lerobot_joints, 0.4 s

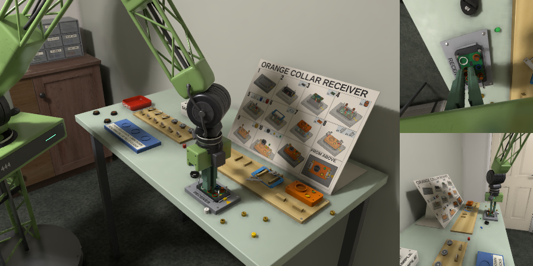R joints 0 41 107 0 32 32, 835 -6 850, 0 0 -100, 53 85 0, 9. Torso joints 589. Camera 1069 -729 1410, -30 84 -46, 94 33 -1
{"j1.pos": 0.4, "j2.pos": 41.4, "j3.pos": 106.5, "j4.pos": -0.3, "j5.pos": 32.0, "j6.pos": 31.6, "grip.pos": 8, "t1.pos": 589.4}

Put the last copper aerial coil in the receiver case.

{"j1.pos": 0.4, "j2.pos": 42.3, "j3.pos": 106.8, "j4.pos": -0.3, "j5.pos": 30.8, "j6.pos": 31.7, "grip.pos": 0, "t1.pos": 589.1}
